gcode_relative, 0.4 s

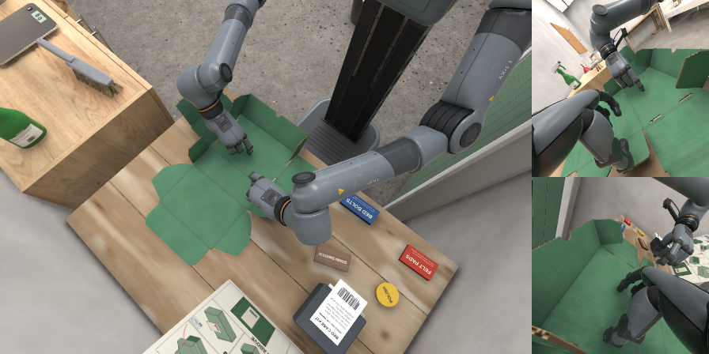R 525 -109 18, 0 1 -100, 13 99 1, 46, tips 16 3 123, 27 88 125, 6 44 74, -13 40 65. L 600 70 62, 1 -18 -98, -4 98 -18, 26, tips 18 -18 107, 27 -76 109, 6 -44 75, -13 -40 67. Base. Camera 733 213 754, -24 -24 -94, -67 75 -2

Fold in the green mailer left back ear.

T1 G91 G1 X0.0 Y0.0 Z0.0 A0.0 B0.0 C0.0 S46.8
T2 G91 G1 X9.3 Y30.4 Z-41.3 A-13.7 B-0.4 C19.8 S27.1
T2 M100 (thumb) -1.1 1.9 1.1
